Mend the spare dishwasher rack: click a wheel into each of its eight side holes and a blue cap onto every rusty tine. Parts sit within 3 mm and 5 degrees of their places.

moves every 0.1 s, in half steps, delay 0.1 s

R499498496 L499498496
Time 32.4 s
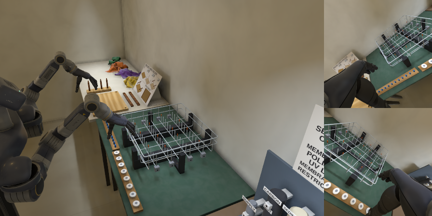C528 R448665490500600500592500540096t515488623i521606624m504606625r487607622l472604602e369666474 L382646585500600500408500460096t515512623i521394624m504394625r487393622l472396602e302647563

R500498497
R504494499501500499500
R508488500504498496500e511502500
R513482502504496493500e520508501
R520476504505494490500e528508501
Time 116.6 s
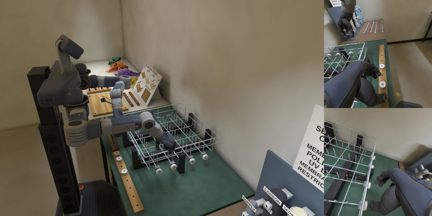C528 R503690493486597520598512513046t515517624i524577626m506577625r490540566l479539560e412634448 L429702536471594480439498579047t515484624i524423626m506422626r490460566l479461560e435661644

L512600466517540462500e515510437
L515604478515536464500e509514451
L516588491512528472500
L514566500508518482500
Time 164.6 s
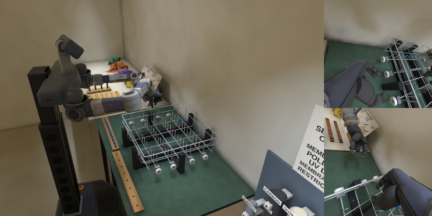C528 R483688612501600503546497589010t515529625i515565626m506544574r490540566l479539560e461630509 L474702657504547412414457474046t514484624i523423625m506422625r490460566l478461559e370672691

R380496538501470501500e502498528
R378502540503470500500e502500537
R380506541503468500500e501502545
R380512538503468500500
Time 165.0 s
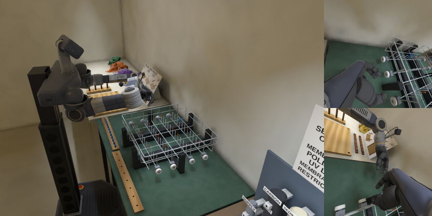C528 R457688622500600504524496597010t515529625i515565626m506544574r490540566l479539560e461628516 L474702657504547412414457474046t514484624i523423625m506422625r490460566l478461559e370672691

R380520538503470500500
R383526538503470500500e498518565
R385536539503468500500e493522572
R388546536503468500500e489530576
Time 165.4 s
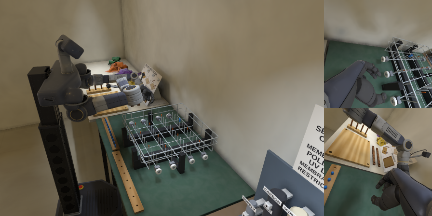C528 R431693632499600506501494600010t515529625i515565626m506544574r490540566l479539560e461630529 L474702657504547412414457474046t514484624i523423625m506422625r490460566l478461559e370672691

R394558533503470500500e488540572
R401568532503470500500e482552574
R407576529503472500500e478554570
R413582527503474500500e474558566
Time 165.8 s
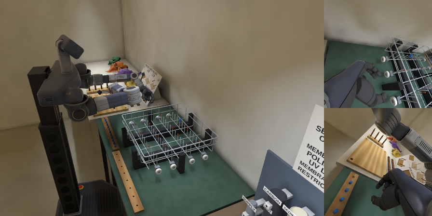C528 R408707640498600506477493597010t515529625i515565626m506544574r490540566l479539560e458638546 L474702657504547412414457474046t514484624i523423625m506422625r490460566l478461559e370672691

R423584526503476500500e471560557
R434580520503480500500e470556547
R454570513503486500500e473548536
R473554506503492500500e484538518
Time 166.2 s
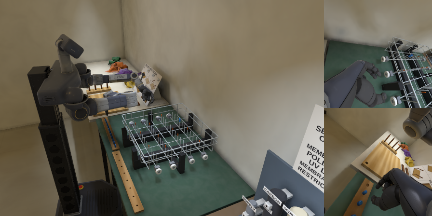C528 R392725646496600507461492592010t515529625i515565626m506544574r490540566l479539560e452651559 L474702657504547412414457474046t514484624i523423625m506422625r490460566l478461559e370672691

R490530501e493522507
hold
R499498499
R497498497
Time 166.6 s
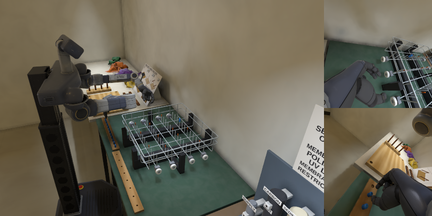C528 R390731647496600508458491591010t515529625i515565626m506544574r490540566l479539560e449656562 L474702657504547412414457474046t514484624i523423625m506422625r490460566l478461559e370672691

hold
R499500499
R497510497
R494522497
R494526497
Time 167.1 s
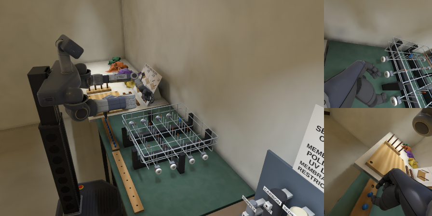C528 R389732647496600508459491591010t515529625i515565626m506544574r490540566l479539560e449657562 L474702657504547412414457474046t514484624i523423625m506422625r490460566l478461559e370672691

R497526497t500505500i501494500
R497520497t500506500i501493500
R497512497i501493500
Rt500505500i501493500
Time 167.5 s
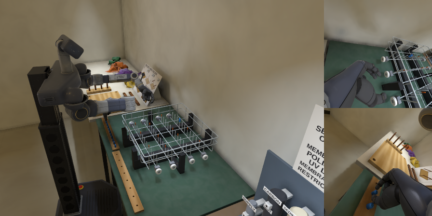C528 R389737647496600508459491591005t515533625i516561626m506544574r490540566l479539560e448661562 L474702657504547412414457474046t514484624i523423625m506422625r490460566l478461559e370672691

Rt500502500i500496500
Rt500505498i500494498m500500499r500500499l500500499
Rt501509497i502490496m501500497r500500497l500500497
Rt501510496i502491496
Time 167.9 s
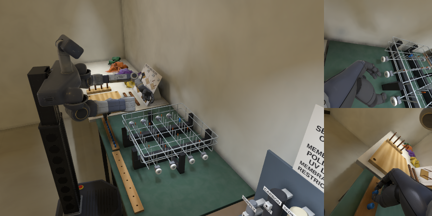C528 R389738647496600508459491591001t515535625i516557626m506544574r490540566l479539559e448661562 L474702657504547412414457474046t514484624i523423625m506422625r490460566l478461559e370672691

R500496497t501512497i502490497m500500497r500500497l501500497
R502478496i501490497m500500497r500500497l501501498e504484499
R506456495500502500500m500500497r500500497l501501498e510466496
R515436489500508500500t501507498i501492497m500500497r500500497l500500498
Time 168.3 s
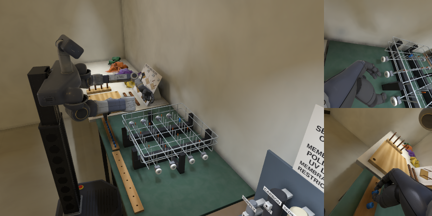C528 R389736646496600508459491591000t515536624i517557626m506544570r490540562l479540556e448660562 L474702657504547412414457474046t514484624i523423625m506422625r490460566l478461559e370672691

R526422484500514500500t501505498i501494498m500500497r500501498l500500498
R543412476500522500500e528446463
R558406468500528500500t502508498i501493498e530440450
R569406463500532500500t502509498i501492498m500500499r499501499e530442439
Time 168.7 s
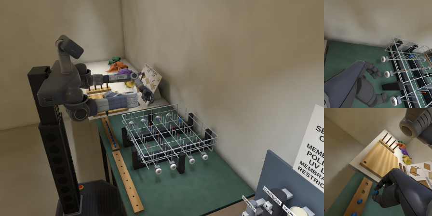C528 R396720643497600508469491595000t515535624i517557626m506544567r491541559l479540554e454649556 L474702657504547412414457474046t514484624i523423625m506422625r490460566l478461559e370673691

R578408460500536500500t502510497i501491497m500500498l500501499e528440430
R589420455499538499500i501489496m500501498r500501498e524444423
R596432451499538499500t501511497i501488496m500501498r500501498l500501498e517452421
R605444448500538500500m500501498r500501498e514462413
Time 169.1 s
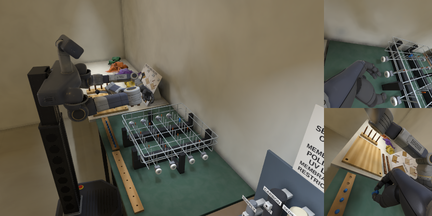C528 R413700635500600509495491599000t515536624i516557626m506544565r490542558l478541553e460636540 L474702657504547412414457474046t514484624i523423625m506422625r490460566l478461559e370672691

R611456446500536500500t502512496e509470413
R612468442499536501500e503476415
R614476443500536500500t502510497i501491497r500501499e499482419
R614484443499534499500t502506498i501494498m500499500r500501500e495490428
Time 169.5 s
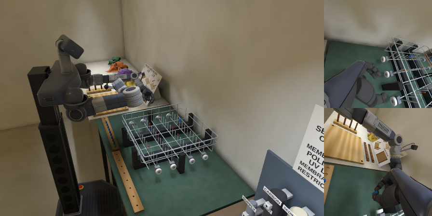C528 R438690623502600509524491597000t515536624i516556626m506545563r490542556l478541551e462629520 L474702657504547412414457474046t514484624i523423625m506422625r490460566l478461559e370672691

R617488443499534499500t502505499m500499502r500500502l500500501e494496435
R618492442500534500500i501494498m500499503r500499503l500499502e492500439
R617496440500532500500t501506498m500499503l501499503e490500449
R615502442500532500500i501495498r500499502e492504459
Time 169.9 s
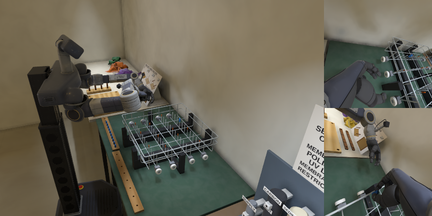C528 R468687608504600508551491586000t516535625i516556626m507544565r490542558l478541553e459628502 L474702657504547412414457474046t514484624i523423625m506422625r490460566l478461559e370672691

R617502443499532499500e494508467
R617504443499530499500e497514476
R614506443500530497500m500500501e498512483
R609508444501530499500e499512487
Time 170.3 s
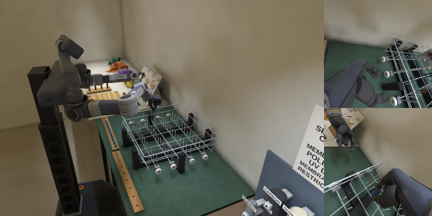C528 R491688597505600506568492573000t516536624i516557626m507544567r490542560l479540554e458629497 L474702657504547412414457474046t514484624i523423625m506422625r490460566l478461559e370672691

R607510447501528499500t500507498i501493498e503516497
R602514448500526500500t500508498i501491498m500500499r500500499l500500499e506522503
R596516451499524499500t500509497i501490497m500501498r500501498e508522512
R589518455499522499500t501510497m500500497r500501497l500501498e508522514
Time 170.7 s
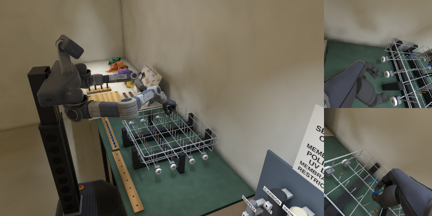C528 R518691584506600505583492555000t515536624i516557626m507544567r490542559l479540554e459634496 L474702657504547412414457474046t514484624i523423625m506422625r490460566l478461559e370672691

R582518459500520497500t502511497i502489496m500500497e509522519
R571522464501516499500m500501498r499501498l500501498e508524517
R561522468501514499500m500501498
R549522473499510499500t502512496
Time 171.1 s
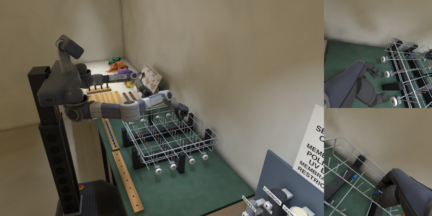C528 R534695576507600504590492544000t515536624i516556626m507544564r490543557l478541552e460637498 L474702657504547412414457474046t514484624i523423625m506422625r490460566l478461559e370672691

R538520479499508499500t502510497i501492497r500500499
R520510489t502507498i501495498m500500501r500499500
Rt501505499m500499502r500499502l501499502
R497498497m500499503r500499503
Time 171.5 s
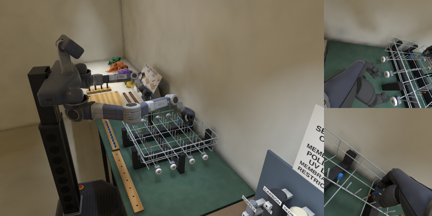C528 R543700572508600503592492538000t515536624i516556626m507545563r490543556l478542551e461642501 L474702657504547412414457474046t514484624i523423625m506422625r490460566l478461559e370672691

Rm500499503l501499502
Rt501506498l500500502
hold
R497504500499500501500
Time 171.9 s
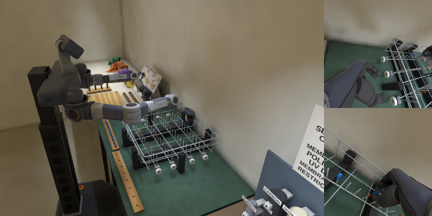C528 R543699571508600503592491538000t515535625i517556626m507544567r490542559l479540554e461642501 L474702657504547412414457474046t514484624i523423625m506422625r490460566l478461559e370672691

R496512504494500503500
R497518506493500504500
R497520503
R499522499
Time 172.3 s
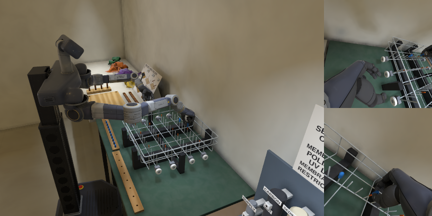C528 R543703572506600499592495538000t516535624i517556626m507544567r490542559l478541554e462643504 L474702657504547412414457474046t514484624i523423625m506422625r490460566l478461559e370672691

R497526497
R497522497
R499510499
hold
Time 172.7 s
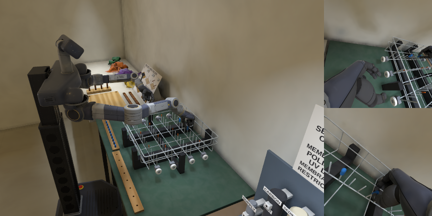C528 R542707572506600499592495539000t516536624i517556626m507544567r490542559l478541554e462646504 L474702657504547412414457474046t514484624i523423625m506422625r490460566l478461559e370672691

hold
R496496498t501505499i500496499m500500501r500500501
Rt500502500i500499500m500500501r500500501
R497496497t500499500i500501500m500500499r500500499
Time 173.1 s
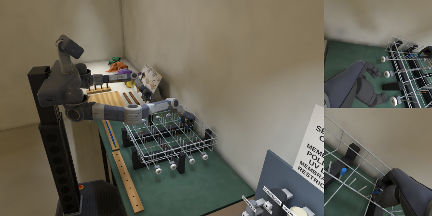C528 R542708573506600499592495539000t516536625i516557626m507544567r490542560l478541554e462646504 L474702657504547412414457474046t514484624i523423625m506422625r490460566l478461559e370672691

R497494497t500498500i500502500m500500499r500500499
R497484497500500503500t500496500i500503500e500490506
R495476494501500507500t500496500i500504500e500484506
R488478490501500507500i499504500m500499503r500499503l500500502e499490496 Le507496502
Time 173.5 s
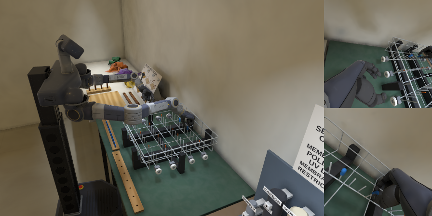C528 R542706572505600499592496538003t515533625i516559626m507544567r490542559l478541555e462644505 L474702657504547412414457474046t514484624i523423625m506422625r490460566l478461559e370672691

R481486485501500507500m500498504r500499505
R483496488m500498504
R490506493m500500502r500499503l500500502
R496514496m500500502r500500502
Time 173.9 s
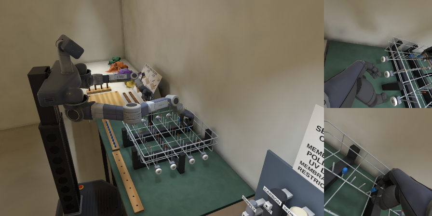C528 R539703570500600500592500538007t515530625i515563626m507542570r490541563l478541556e462642502 L474702657504547412414457474046t514484624i523423625m506422625r490460566l478461559e370672691

R496524493r500500502
R496534490i500501500m500500502
R496544487i499502500l501499501
R496544487i499503500m499501501
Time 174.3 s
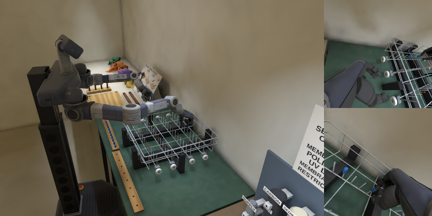C528 R539704571502600502592497539006t515530625i516561625m507542572r490540566l478541558e462644501 L473702657504547412413457474046t514484624i523423625m506422625r490460566l478461559e370672691

Rm499501501
Ri499504502l500499501
Rm500501501 L503500497
R493536487t500498500i499507503
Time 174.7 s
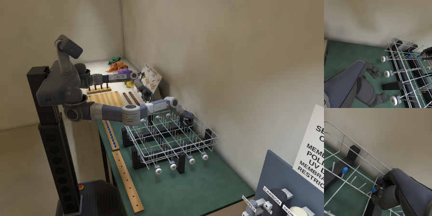C528 R540704571503600503592496539007t515530625i516561624m506543574r490540566l479540559e461644501 L473702657504547412413457474046t514484624i523423625m506422625r490460566l478461559e370672691

R495516491i499508502
R493494496i498509502
R483480505497498506500e499480501
R466468513499494501500i499504501e497472494
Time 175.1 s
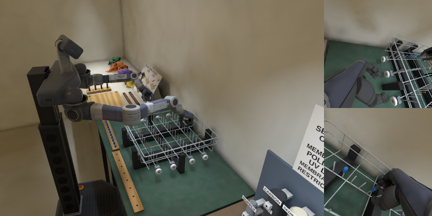C528 R539704570501600501592499539011t515529625i515565626m506544574r490540566l478539560e461644501 L474703657504547412414457474046t514484624i523423625m506422625r490460566l478461559e370672691

R448462518500490500500i500497500e496468490
R437464523500488500500i501496499e495472489
R430466530500486500500
R422470534500482500500
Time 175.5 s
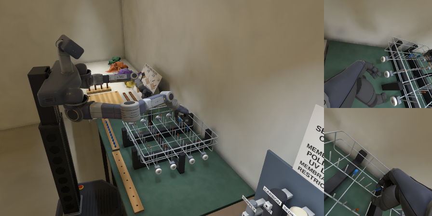C528 R529697574500600500589499545012t515528625i515567626m506544574r490540566l478539560e460637498 L474702657504547412413457474046t514484624i523423625m506422625r490460566l478461559e370672691

R414474537501480501500
R405476539503478500500e493480490
R398480543503474500500e495482494
R392482546503472500500e497488500
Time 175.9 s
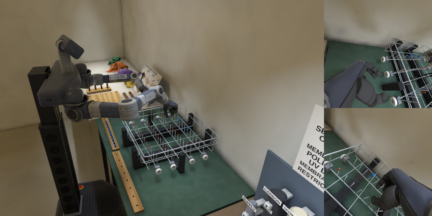C528 R511691583501600501582499558011t515528625i515565625m506544574r490540566l478539560e458632494 L474702657504547412414457474046t514484624i523423625m506422625r490460566l478461559e370672691

R389486549503472500500e500488508
R387490548500470500500e502490514
R382492550501468501500e505494523
R381494551503468500500e508496529
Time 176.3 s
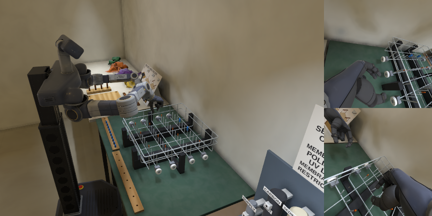C528 R486688595501600502567498574011t515528625i515565625m506544574r490540566l478539560e458628495 L474702657504547412414457474046t514484624i523423625m506422625r490460566l478461559e370672691

R381498551503468500500e510498537
R382500550503468500500e510498546
R382504550503466500500e511506553
R384508551503466500500e511510564
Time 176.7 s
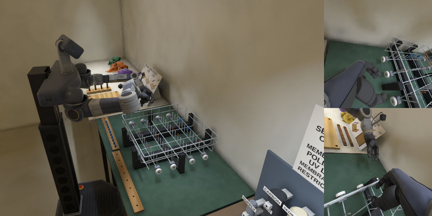C528 R460687607501600504547496588011t515528625i515565625m506544574r490540566l478539560e459627503 L474702657504547412414457474046t514484624i523423625m506422625r490460566l478461559e370672691

R384514551503464500500e509512571
R382520550503464500500e507516575
R385530547501462499500e504524581
R389538546501462499500e498532586
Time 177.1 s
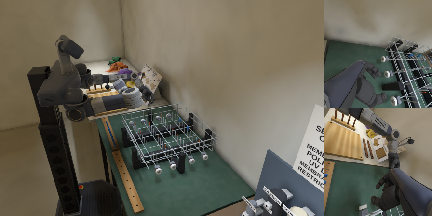C528 R434690619500600506521494598011t515528625i515565625m506544574r490540566l478539560e462629519 L474702657504547412414457474046t514484624i523423625m506422625r490460566l478461559e370672691

R395552546503460500500e494542585
R401566540503458500500e490552580
R411580537503460500500e486560573
R423590531503462500500e482564566
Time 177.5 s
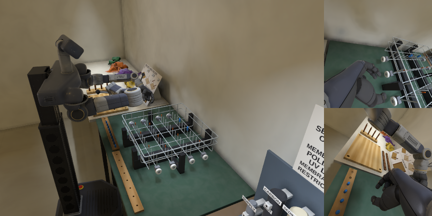C528 R411702630498600506490494599011t515528625i515565625m506544574r490540566l478539560e461638538 L474702657504547412414457474046t514484624i523423625m506422625r490460566l478461559e370672691

R434594529504464499500e478562556 Le503498500
R444590522504470499500e476556550
R461578514503480500500e479548536
R480560508503488500500
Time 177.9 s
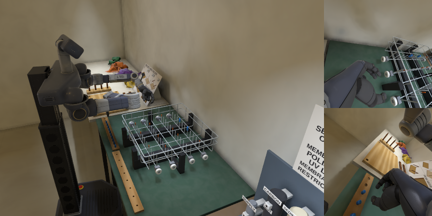C528 R394725637497600507462492592011t515528625i515565625m506544574r490540566l478539560e455653553 L474702657504547412414457474046t514484624i523423625m506422625r490460566l478461559e370672692

R491532503
R497508497
hold
hold
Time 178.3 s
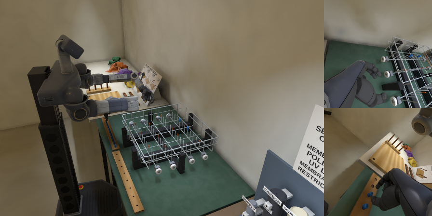C528 R393731638497600508458491590011t515528625i515565625m506544574r490540566l478539560e454656554 L474702657504547412414457474046t514484624i523423625m506422625r490460566l478461559e370672692

R496510498
R496522498
R496528498
R499526499500500500500t500505500i500496500
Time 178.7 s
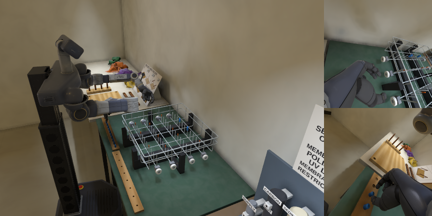C528 R392733638497600508458491591011t515528625i515565625m506544574r490540566l478539560e453658554 L474702657504547412414457474046t514484624i523423625m506422625r490460566l478461559e370672692

R497520497t500506500i500495500
R499510499t500506500i500495500
R497504497t500506500i501495500
Rt500505500i501495500
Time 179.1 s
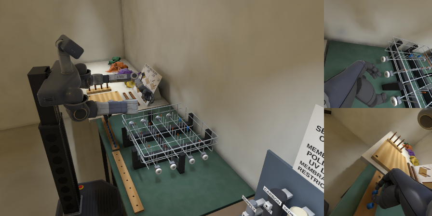C528 R392738638497600508459491591004t515533625i516561626m506544574r490540566l478539560e453661555 L474702657504547412414457474046t514484624i523423625m506422625r490460566l478461559e370672692

Rt500501499i500499499
R500500497t500505498i500495498m500500499r500500499l501500499
Rt501509496i501491496m500500497r500500497l501500497
R500496497t501511497i502490497
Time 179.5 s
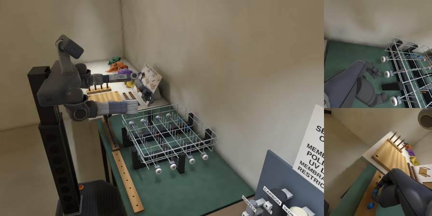C528 R392738638497600508458491591001t515535625i516559625m506544574r490540566l478539559e453662555 L474702657504547412414457474046t514484624i523423625m506422625r490460566l478461559e370672692

R500478497500502500500m500500497r500500497e503480503
R503456494500504500500t500509497m500500497r500500497l501501497
R512434489500510500500i501491497m500500497
R520420484500516500500m500500497r500500497
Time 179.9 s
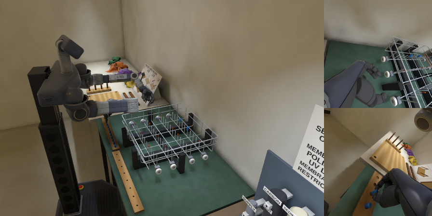C528 R393731638497600508461491592000t516537624i516558625m506544570r490540562l479540555e455656553 L474702657504547412414457474046t514484624i523423625m506422625r490460566l478461559e370672692

R535408476500526500500m500500497r500500497l500500498e523452463
R546402468500536500500e524446453
R558400462500544500500t501509497m500500497r500501497l500500498e523446446 Le503498500
R568404456500548500500e519444438
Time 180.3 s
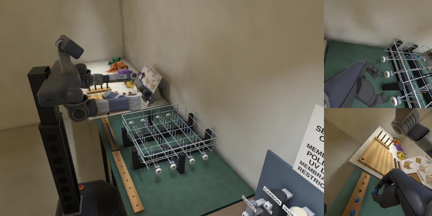C528 R401713633498600509479491597000t515537624i516558625m506544567r490540559l479540553e459648545 L474702657504547412414457474046t514484624i523423625m506422625r490460566l478461559e370672692

R581418446500548500500m500500497l500501499e515450428
R594436440499548499500e514458416
R601452436497546500500m500501498r499501499l500501499e509466410
R606464434499542501500e503472401
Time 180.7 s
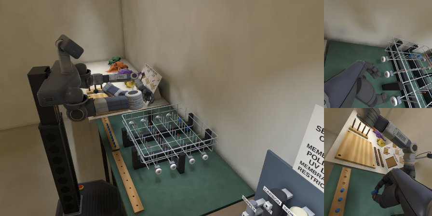C528 R419695622502600509515491598000t516537624i516558625m506544564r490541557l479541552e462638529 L474702657504547412414457474046t514484624i523423625m506422625r490460566l478461559e370671692

R608474432500538500500e496482399
R610480430499538499500r500501499l500501500e491486405
R608484432499536499500e485490413
R610490433500534500500e480496417
